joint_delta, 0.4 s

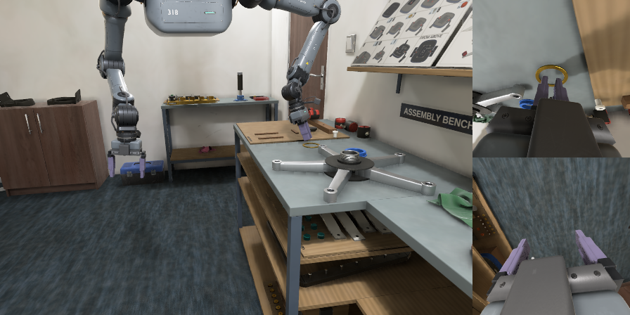R joints -42 12 -4 112 2 -68 21, 171 -295 -11, 4 -11 -99, -21 -97 10, 94. L joints 11 82 -99 116 19 -48 -59, 136 460 39, 26 26 -93, -67 74 2, 15. Torso joints 541. Base. Camera 1268 -227 363, -91 29 -30, 31 95 -3

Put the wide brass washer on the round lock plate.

R499500500500500500500500 L588560580469127724499561 B500500500
